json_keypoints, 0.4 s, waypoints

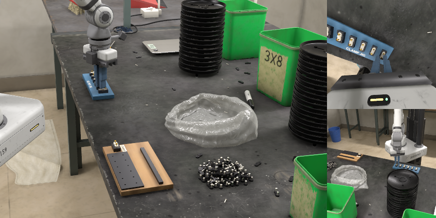R 297 315 807, 0 0 -100, 91 -41 0, 9. Camera 919 -1003 1385, -27 87 -42, 95 31 3
{"arm": {"points": [297.7, 314.9, 927.2, 283.9, 320.6, 807.2, 310.8, 308.5, 807.1]}}

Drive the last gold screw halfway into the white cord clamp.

{"arm": {"points": [295.5, 318.2, 926.8, 281.6, 312.8, 806.9, 309.6, 322.8, 806.8]}}
